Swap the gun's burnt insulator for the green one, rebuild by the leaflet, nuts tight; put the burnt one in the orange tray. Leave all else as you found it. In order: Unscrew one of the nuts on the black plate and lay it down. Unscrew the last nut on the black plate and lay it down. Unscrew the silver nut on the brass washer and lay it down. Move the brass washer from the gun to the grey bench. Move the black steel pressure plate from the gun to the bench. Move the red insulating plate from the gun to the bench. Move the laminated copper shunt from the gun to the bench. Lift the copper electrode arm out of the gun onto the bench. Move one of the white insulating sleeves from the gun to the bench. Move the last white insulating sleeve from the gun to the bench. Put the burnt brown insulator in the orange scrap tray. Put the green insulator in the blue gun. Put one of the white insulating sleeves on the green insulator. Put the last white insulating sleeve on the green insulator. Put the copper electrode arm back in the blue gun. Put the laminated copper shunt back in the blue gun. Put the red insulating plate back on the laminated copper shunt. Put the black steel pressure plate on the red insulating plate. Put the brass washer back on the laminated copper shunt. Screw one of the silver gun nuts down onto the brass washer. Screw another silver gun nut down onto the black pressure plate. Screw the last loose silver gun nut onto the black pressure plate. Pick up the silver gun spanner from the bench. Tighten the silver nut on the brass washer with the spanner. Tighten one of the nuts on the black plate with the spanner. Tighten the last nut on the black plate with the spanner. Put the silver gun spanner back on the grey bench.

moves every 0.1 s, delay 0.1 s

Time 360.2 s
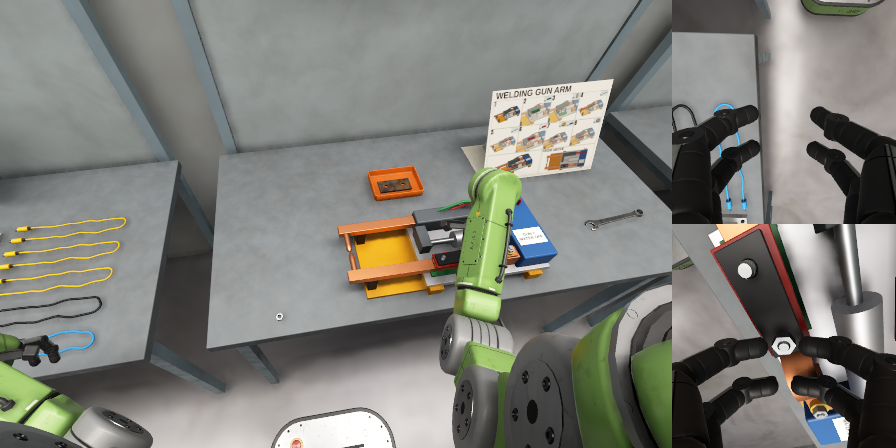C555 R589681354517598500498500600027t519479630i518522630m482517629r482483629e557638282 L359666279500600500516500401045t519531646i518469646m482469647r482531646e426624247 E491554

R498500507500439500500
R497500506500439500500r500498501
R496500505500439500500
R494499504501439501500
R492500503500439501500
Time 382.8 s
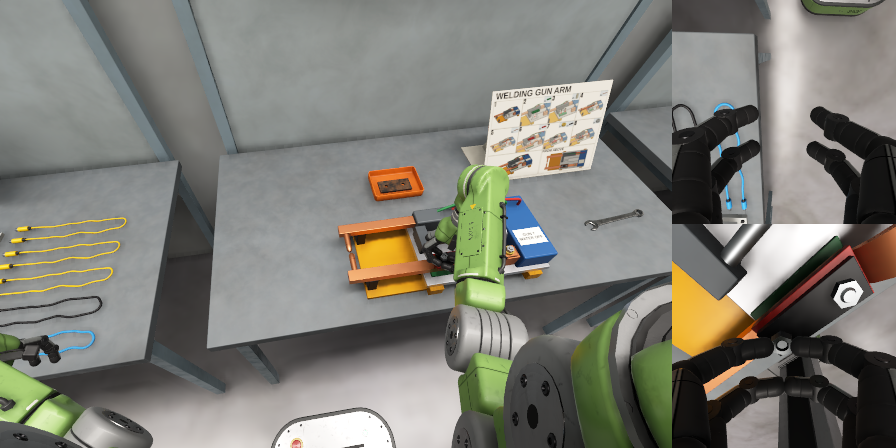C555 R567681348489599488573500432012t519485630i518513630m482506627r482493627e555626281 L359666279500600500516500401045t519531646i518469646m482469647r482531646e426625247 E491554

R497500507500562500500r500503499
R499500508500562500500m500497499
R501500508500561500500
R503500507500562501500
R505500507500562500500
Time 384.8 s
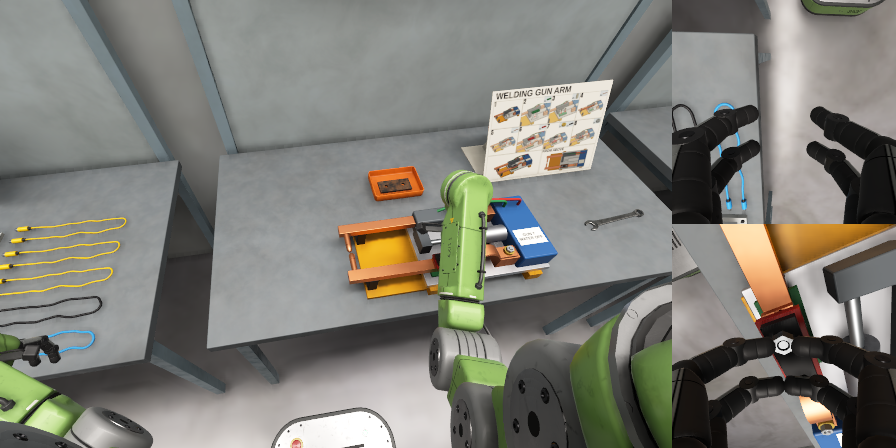C555 R574681350516598494539500592012t519486630i518514631m482507628r482493628e553639281 L359667279500600500516500401045t519531646i518469646m482469647r482531646e426625247 E491554

R500500497t500499500i500501500m500501500r500499500
R501500498500500500500t500499500i500502500m500502500r500498500
R501500499500493500500t500498500i500502500m500503500r500497500
R502500502500474500500t500497500i500503500m500503500r500497500
R502500506500453500500t500494500i500506500m500508501r500492501
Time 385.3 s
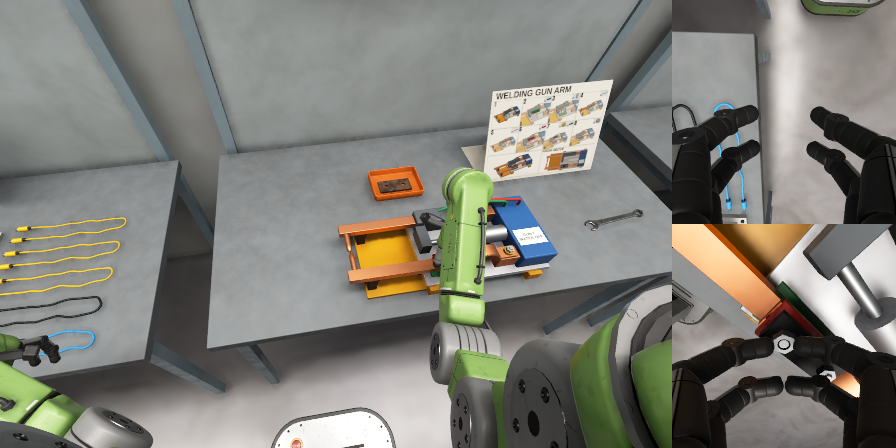C555 R574681349515598491552500586016t519484630i518516631m482509628r482490628e552639281 L359667279500600500516500401045t519531646i518469646m482469647r482531646e426625247 E491554

R501500507500441500500i500506500m500510501r500491501
R500499508500439500500i500504499m500509501r500492501
R499499507500439500500i500500499m500505501r500495501
R498499507500439500500i500499500m500503501
R496500506500439500500
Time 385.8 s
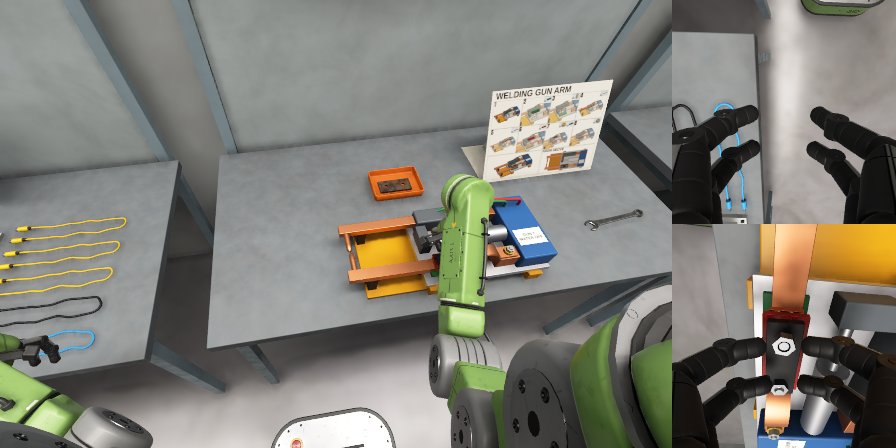C555 R574681354515598508453500588027t519479630i518521630m482519630r482481630e552640275 L359667279500600500516500401045t519531646i518469646m482469647r482531646e426625247 E491554

R494500505500439500500
R493499503500439500500
R493500501500439501500
R493500499500439501500
R493500498501439500500
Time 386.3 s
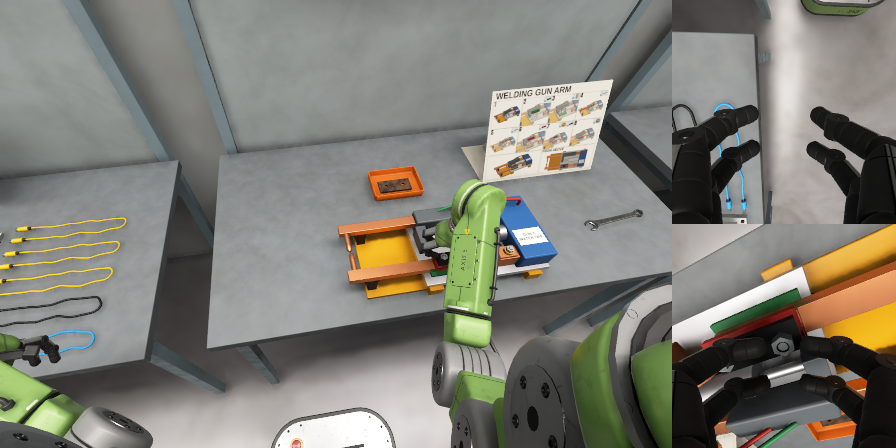C555 R570681356500599517400500500026t519479630i518521631m482521630r482480630e553639274 L359667279500600500516500401045t519531646i518469646m482469647r482531646e426625247 E491554

R493499496501439500500
R493499494500439500500
R495499493500439500500
R496500492500439500500
R498499491500438500500
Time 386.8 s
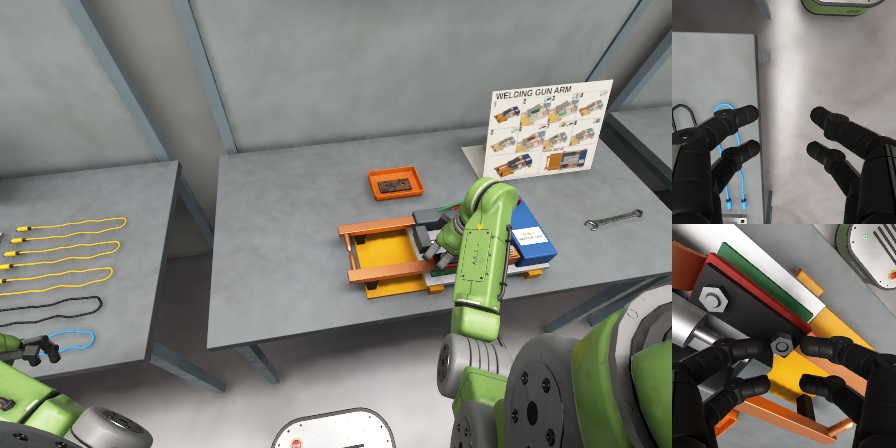C555 R566681354485599508453500412026t519479630i518521631m482521630r482480630e555635277 L359667279500600500516500401045t519531646i518469646m482469647r482531646e426625247 E491554

R499499491500439500500
R502499491500439500500
R503500491500438500500
R505500492500438500500
R506500493500439500500t500504500i500497500m500497500r500502500
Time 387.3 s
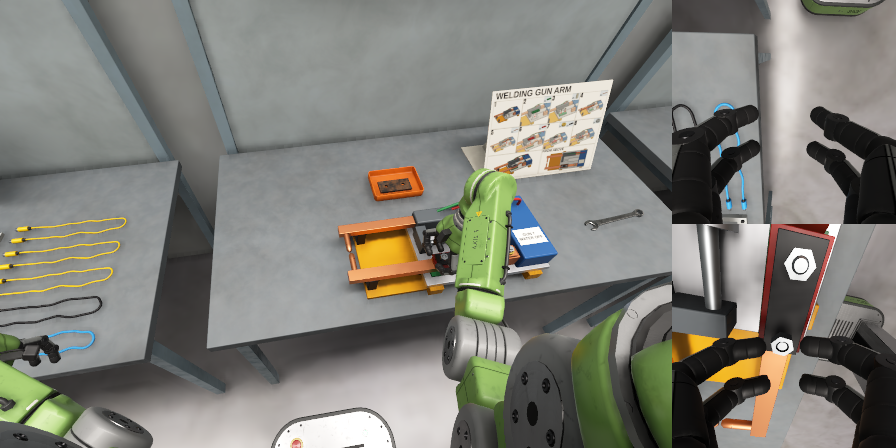C555 R566681350485599492547500412026t519479630i518521631m482521630r482480630e555629281 L359666279500600500516500401045t519531646i518469646m482469647r482531646e426625247 E491554

R507499495500439500500t500506500i500495500m500495500r500504500
R507499496500442500500i500495500
R505499497500462500500t500503500i500495500m500495500r500504500
Rt500502500i500495499m500495500r500504500
R501500499500498500500t500502500i500500499m500495500r500504500
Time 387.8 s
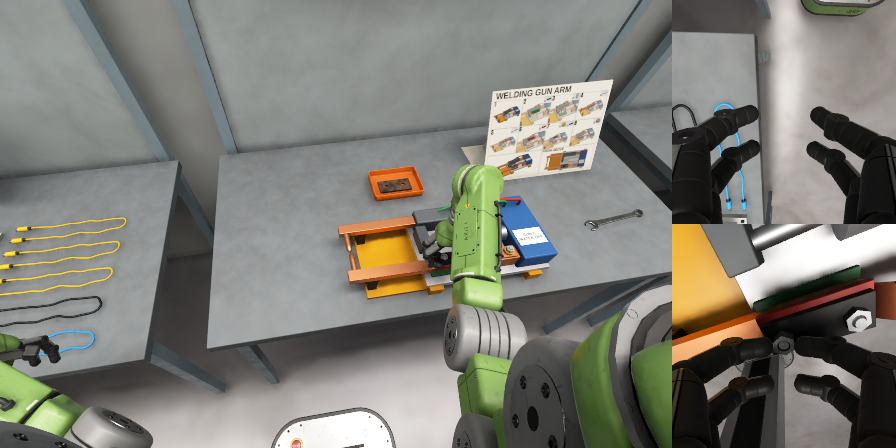C555 R570681347498599483599500490015t519485630i518515631m482515630r482484630e554622282 L359667279500600500516500401045t519531646i518469646m482469647r482531646e426625247 E491554

Rt500499500i500499499m500499500r500500501
R500500500500504500500t500500499i500496498m500498498r500502499
R498499500500524500500t500502498i500492497m500496497r500505497
R495499501500547500500t500504498i500491496m500494496r500507496e503504499
R493500503500559500500r500505497
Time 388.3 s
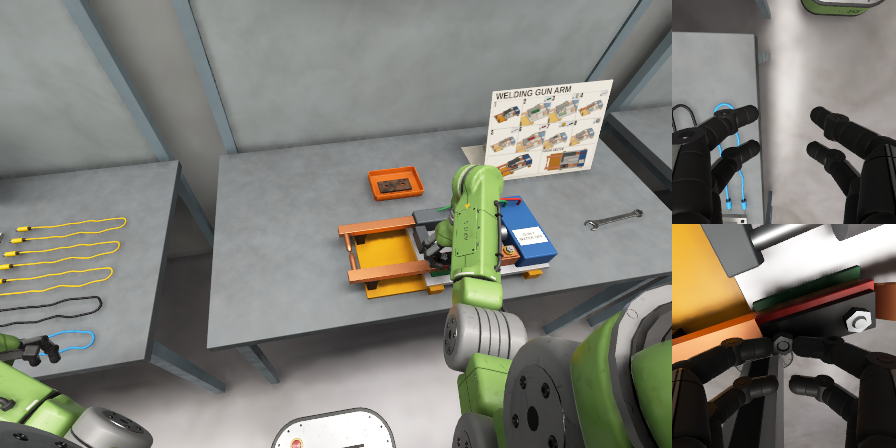C555 R569681347495598484595500469013t519485630i518514630m482510628r482489629e555623282 L359667279500600500516500401045t519531646i518469646m482469647r482531646e426625247 E491554

R494500505500561500500t500506498i500491497m500496499r500504499
R495500506500561500500i500491496
R497500507500562500500
R499501507500562500500i500490495
R501501507500562500500
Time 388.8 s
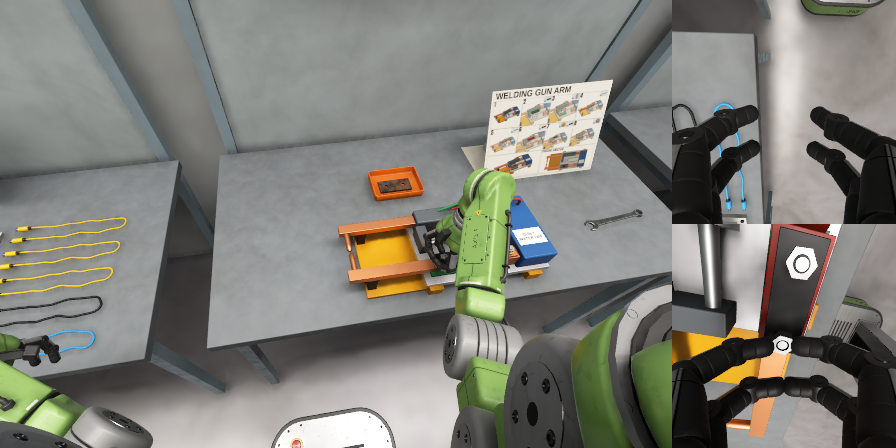C555 R566681351484599495527500404013t519485630i518514631m482506627r482493628e556629280 L359667279500600500516500401045t519531646i518469646m482469647r482531646e426625248 E491554

R503501507500562500500
R505501507500562500500
R506501505501561500500
R508501504501562500500
R509501503500562501500
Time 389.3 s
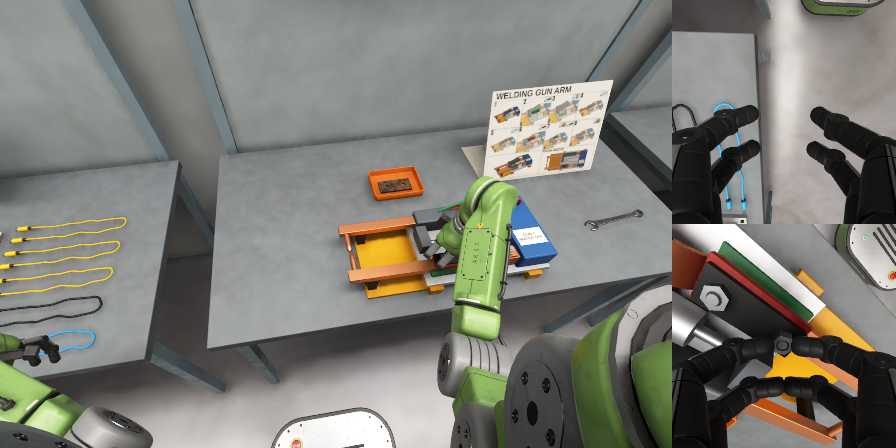C555 R567681355489599512427500431012t519485630i518514631m482506627r482493628e554637275 L359667279500600500516500401045t519531646i518469646m482469647r482531646e426625247 E491554

R509501501500562501500i500491496r500501499
R509501499500561500500
R510501497500562500500
R509501495500562500500
R508501493500561500500
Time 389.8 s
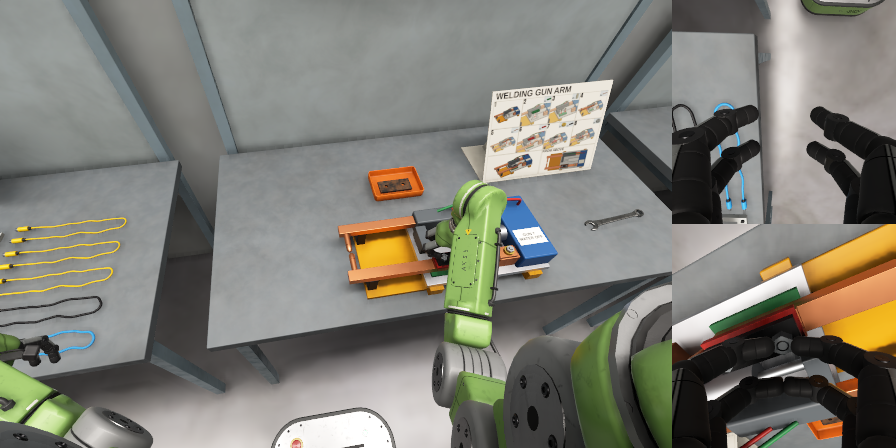C555 R572681356507598516410500543012t519486630i518514631m482506627r482493627e552640274 L359667279500600500516500401045t519531646i518469646m482469647r482531646e426625247 E491554

R506501492500561500500
R505501491500562500500m500499500r500501500
R503501490499562500500
R502501490499562500500
R500501490500561500500
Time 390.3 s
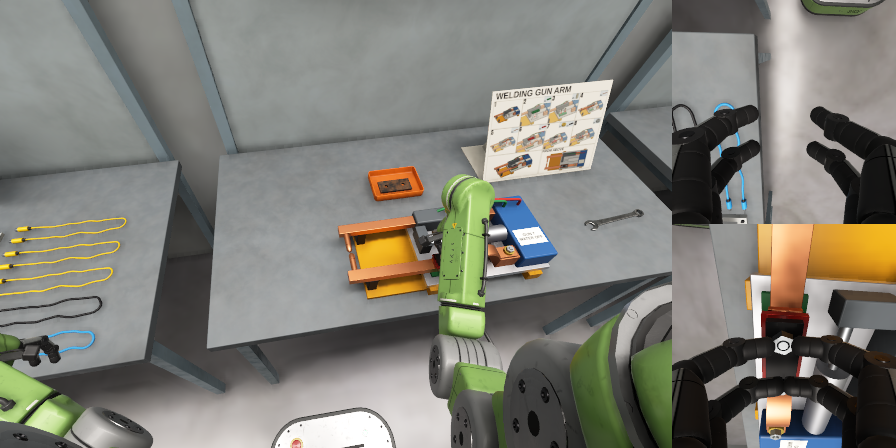C555 R575681352517599501497500600012t519486630i518514631m482506628r482492628e552639279 L359667279500600500516500401045t519531646i518469646m482469647r482531646e426625247 E491554

R498501491500557500500t500503499i500493497r500501500
R499501494500536500500t500501500i500498499m500499500r500501500
Rt500499500i500501500m500501500r500499500
R501500498499500500500t500499500m500502500
R501500499499493500500t500498500i500502500m500502500r500498500
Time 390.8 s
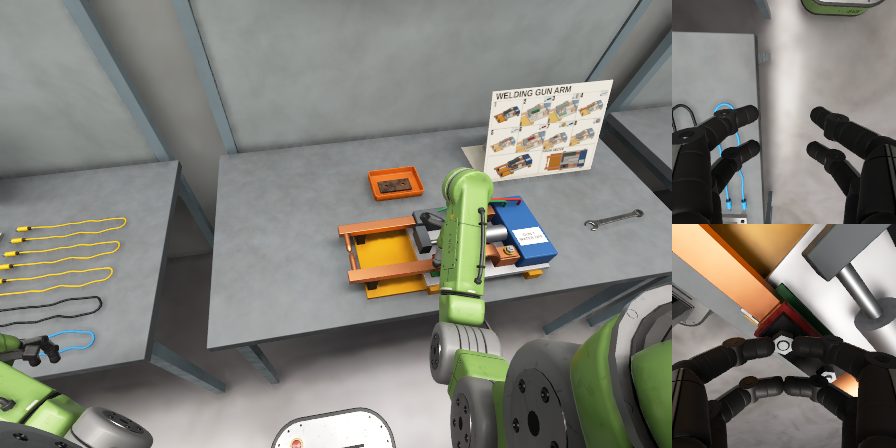C555 R574681349514599491558500582013t519485630i518515631m482507628r482492628e553638282 L359667279500600500516500401045t519531646i518469646m482469647r482531646e426625247 E491554

R502500502500474500500t500497500i500503500m500503500r500497500
R502500505500453500500t500494500i500506500m500508501r500492501
R501500507500441500500i500506499m500511501r500490501
R500499508500439500500i500504500m500509502r500492502
R499499507501439500500i500501500m500506502
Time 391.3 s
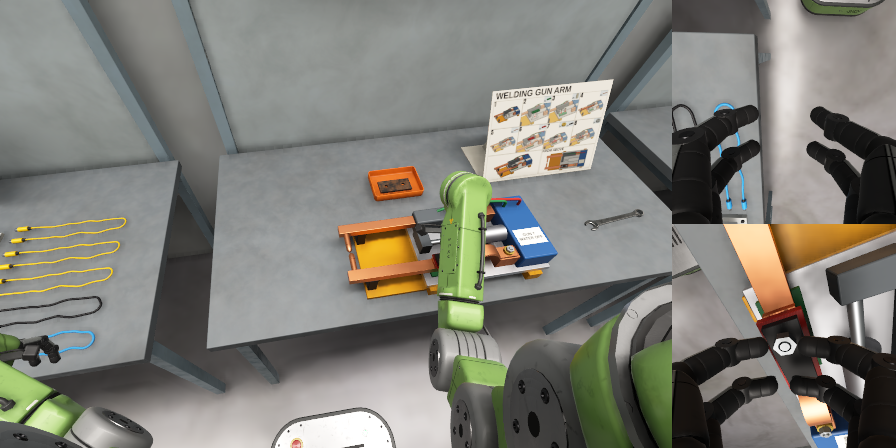C555 R574681352517598500494501600026t519479630i518521631m482516629r482483629e552640277 L359666279500600500516500401045t519531646i518469646m482469647r482531646e426625247 E491554

R498499507501439500500r500497501
R496500506500439500500
R494500505500439500500t500501500
R493500503500439500500
R493500501500439500500
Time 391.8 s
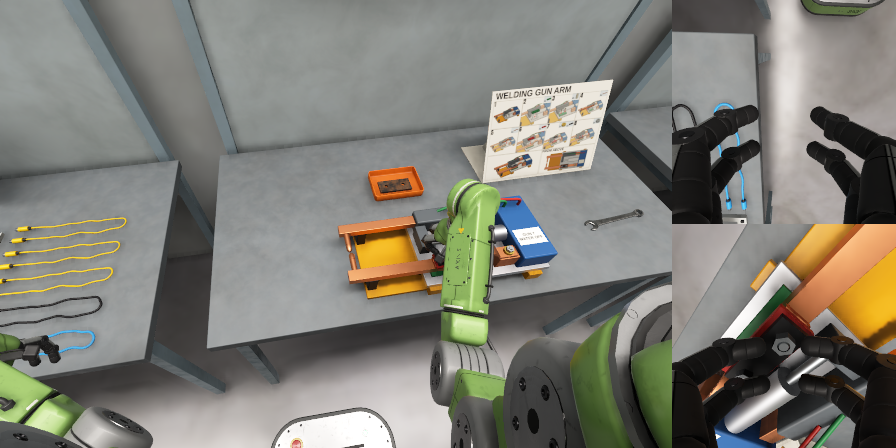C555 R572681356508598516409500542026t519479630i518521631m482520631r482479630e552640273 L359667279500600500516500401045t519531646i518469646m482469647r482531646e426625247 E491554

R493499499500438500500
R492499498500439501500
R493500496500439501500
R494500495500439500500
R495500493500438500500
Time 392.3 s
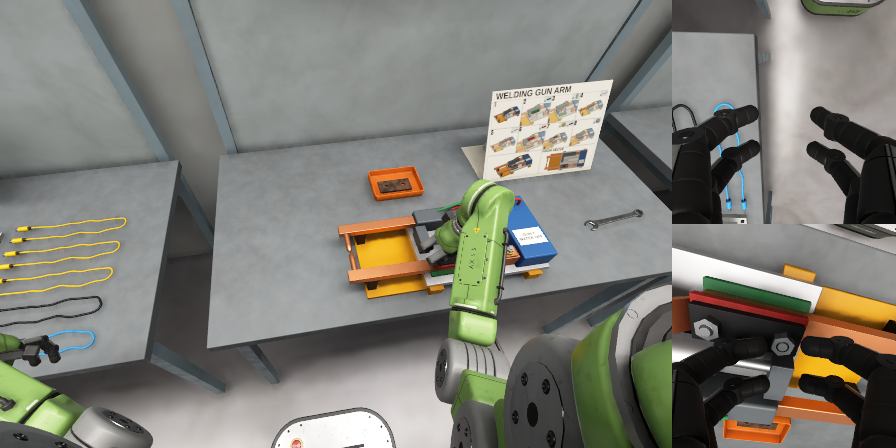C555 R567681355489599514420500440026t519480630i518521631m482520631r482479630e554637275 L359667279500600500516500401045t519531646i518469646m482469647r482531646e426625247 E491554

R496499492500439500500
R498499491500439500500
R499499491500439500500
R502499491500438501500
R503499491500439501500
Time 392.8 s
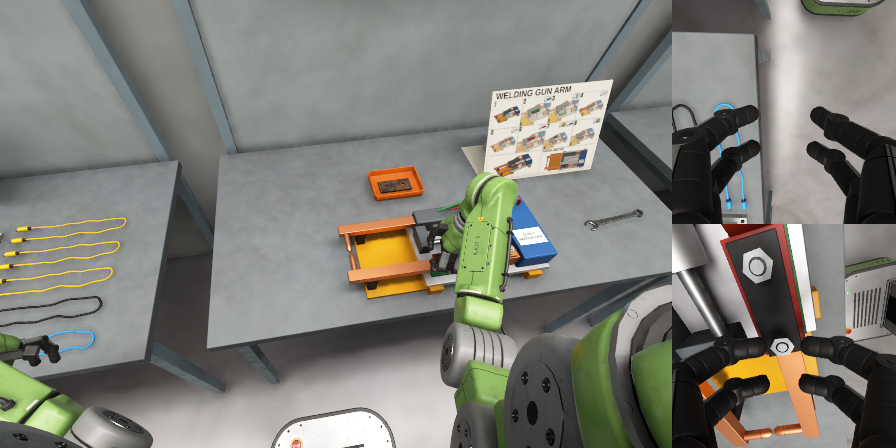C555 R565681351483599497516500401026t519480630i518521631m482520631r482479630e556630280 L359667279500600500516500401045t519531646i518469646m482469647r482531646e426625247 E491554

R505500492500439500500
R506500493500439500500t500503500i500497500m500497500r500503500
R507500494500438500500t500505500i500495500m500495500r500508500
R508499496500442500500i500495500m500495500r500505500
R505499497500463500500t500503500i500495500m500495500r500505500
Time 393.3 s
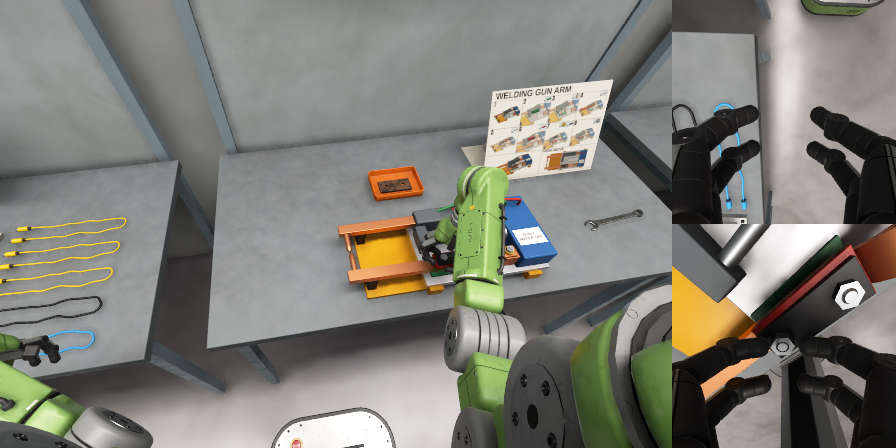C555 R569682347495598483595500468019t519483630i518518631m482517631r482484631e555623283 L359667279500600500516500401045t519531646i518469646m482469647r482531646e426625247 E491554

R502499498500485500500t500497500i500495500m500495500r500504500
Rt500498500i500499500m500499500r500501500
Rt500501499i500496497m500498498r500502498
Rt500504498i500494496m500495497r500505497
R500500500500504500500t500505497i500492495m500493496r500506496
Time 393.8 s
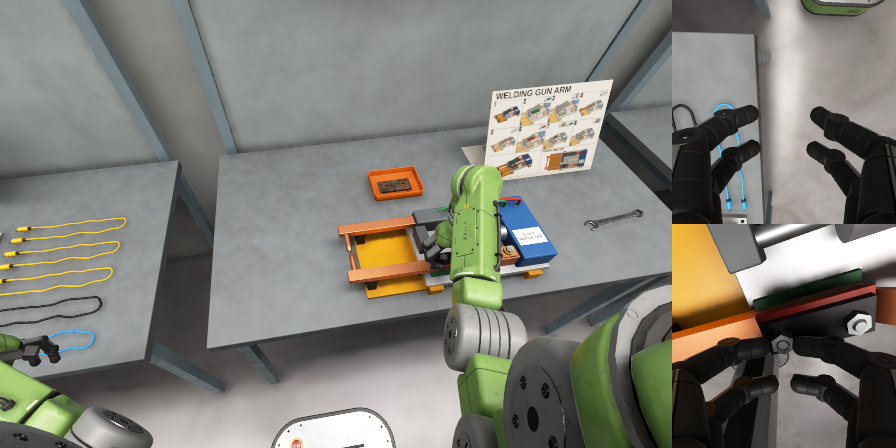C555 R569681347499598482600500490015t519483630i518514630m482512630r482488629e554622283 L359666279500600500516500401045t519531646i518469646m482469647r482531646e426625247 E491554

R497500501501524500500i500493497e502500500
R494499502501547500500t500505499i500491497m500496499r500505499
R493499503500559500500
R494500505500561500500t500506499i500490496m500497500
R495501506500562500500m500497499
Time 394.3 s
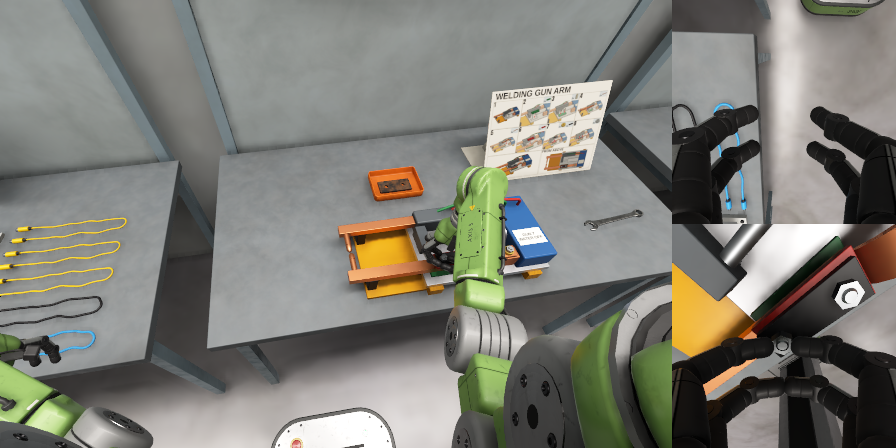C555 R567681349489599487573500432012t519485630i518513631m482507628r482494628e555626282 L359667279500600500516500401045t519531646i518469646m482469647r482531646e426625248 E491554

R497501507500562500500
R499501507500562501500
R501501507500562501500t500504498i500491495m500498499r500502499
R503501507500561500500r500501499
R505501506500561500500i500492496m500499500r500501500
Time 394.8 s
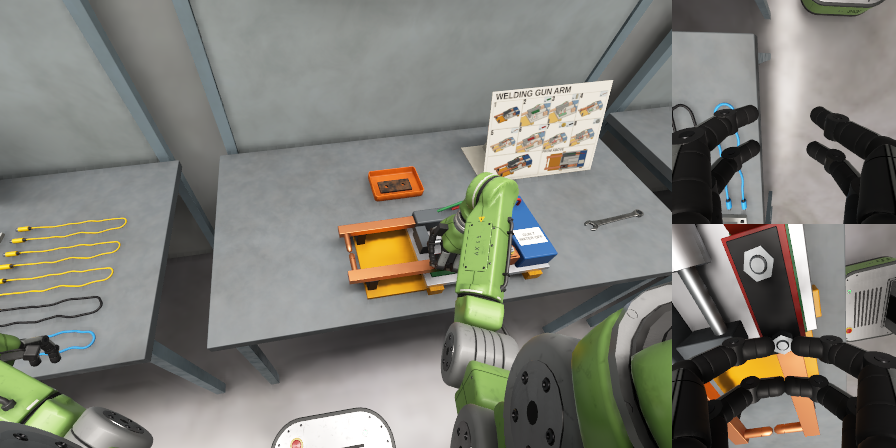C555 R566681353483598505473500404012t519485630i518514631m482506628r482494628e555634277 L359667279500600500516500401045t519531646i518469646m482469647r482531646e426625247 E491554

R506501505500562500500
R508501504500562500500
R509501502500561500500t500504498m500499499
R509501501500562500500i500493496r500501499
R510501499500562500500t500503498
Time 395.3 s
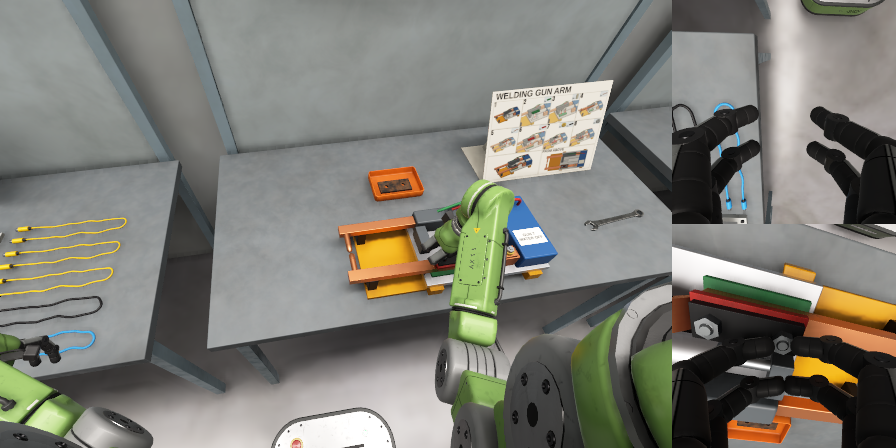C555 R569681356495599516405500468012t519485630i518513631m482507629r482493628e553638273 L359667279500600500516500401045t519531646i518469646m482469647r482531646e426625247 E491554

R510501497500562500500
R509501495500562500500
R508501493500562500500
R507501492500562500500i500491495m500498499r500502499
R505501491500561500500t500504499
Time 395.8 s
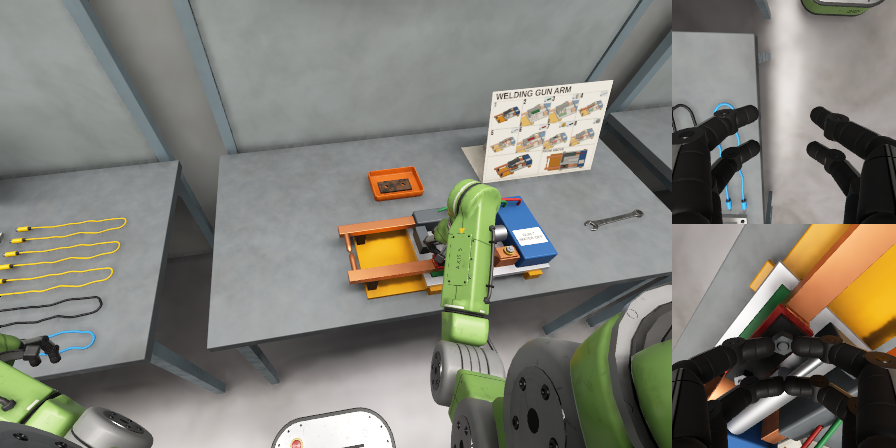C555 R574681355513599511436500577012t519486630i518514631m482507628r482493628e552640275 L359667279500600500516500401045t519531646i518469646m482469647r482531646e426625247 E491554

R503501490500562500500
R502501490500561500500
R500501490499561500500
R498501491499557500500t500502499i500493497
R499501494500536500500t500501500i500497499m500499500r500501500
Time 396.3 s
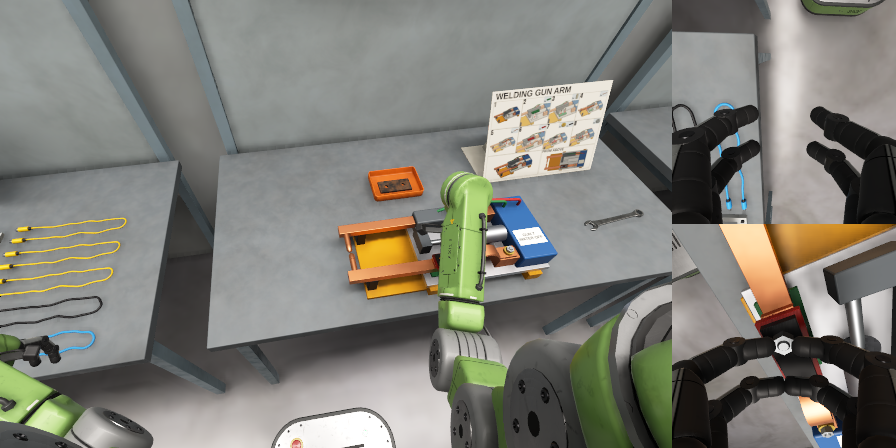C555 R574682350516599493539500592012t519486630i518514631m482507628r482493628e553639281 L359667279500600500516500401045t519531646i518469646m482469647r482531646e426625247 E491554

Rt500499500i500501500m500501500r500499500
R501501498500500500500t500499500r500498500
R501501499499493500500t500498500i500502500m500502500r500498500
R502500502500474500500t500497500i500503500m500503500r500497500
R502500505500453500500t500494500i500506500m500508500r500492500
